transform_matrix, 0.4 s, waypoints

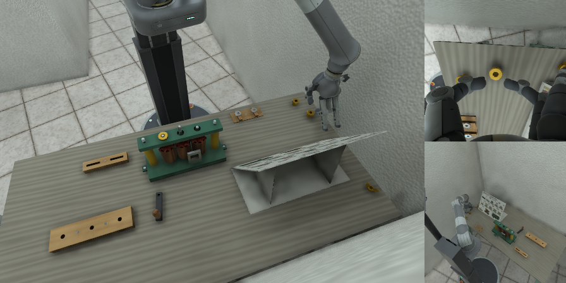R 575 492 58, 0 0 -100, 99 -15 0, 34, tips 0 -30 158, 30 125 157, 0 27 160, -30 125 157. Base. Camera 976 -217 781, -50 25 -83, 45 89 0
matrix: 0.149 0.989 -0.003 0.575 0.989 -0.149 -0.003 0.492 -0.004 -0.002 -1.000 0.058; gripper: 0.034; thumb: 0.000 -0.030 0.158; index: 0.030 0.125 0.157; middle: 0.000 0.027 0.160; ring: -0.030 0.125 0.157
base: 0.000 0.000 0.000

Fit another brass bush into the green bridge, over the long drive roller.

matrix: 0.157 0.988 -0.010 0.578 0.988 -0.157 0.002 0.491 0.000 -0.010 -1.000 0.034; thumb: 0.000 -0.029 0.159; index: 0.030 0.124 0.157
